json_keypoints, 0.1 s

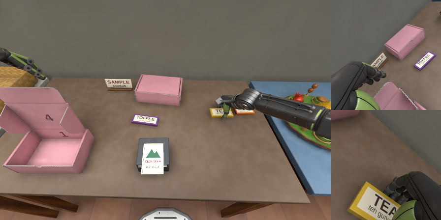R 592 -287 14, 0 1 -100, 100 3 0, 52, tips 15 13 124, 21 80 125, 4 80 125, -13 80 122, -28 90 109. L 393 378 345, -7 -15 -99, -90 43 0, 96, tips 15 12 123, 21 -104 125, 4 -107 125, -13 -107 122, -28 -103 103. Base. Head 0 49. Camera 100 1 592, 66 0 -75, 0 -100 0
{"right": {"points": [592.5, -288.4, 134.3, 556.4, -288.2, 14.4, 627.9, -285.7, 14.3], "thumb": [15.2, 13.4, 124.3], "index": [21.1, 79.6, 125.2], "middle": [4.0, 80.3, 124.9], "ring": [-12.8, 80.2, 121.6], "little": [-27.8, 90.2, 108.9]}, "left": {"points": [401.3, 396.3, 463.7, 340.2, 402.8, 345.4, 445.0, 353.0, 345.4], "thumb": [15.1, 11.9, 122.8], "index": [21.2, -104.2, 124.7], "middle": [4.0, -106.7, 125.4], "ring": [-12.6, -107.0, 121.7], "little": [-28.1, -103.4, 102.8]}, "base": [0.0, 0.0, 0.000], "head": [0.002, 0.850]}

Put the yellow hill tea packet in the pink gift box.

{"right": {"points": [591.5, -288.7, 133.1, 561.7, -288.5, 13.5, 618.2, -286.5, 12.8], "thumb": [16.1, 23.7, 123.4], "index": [21.0, 70.9, 124.3], "middle": [4.0, 76.3, 124.9], "ring": [-12.7, 79.1, 121.5], "little": [-27.9, 90.3, 109.0]}, "left": {"points": [401.3, 396.2, 463.7, 340.2, 402.6, 345.4, 445.0, 352.8, 345.5], "thumb": [15.5, 11.7, 123.2], "index": [21.2, -105.3, 124.5], "middle": [4.4, -106.2, 125.6], "ring": [-12.5, -107.1, 121.7], "little": [-28.4, -104.8, 102.4]}}
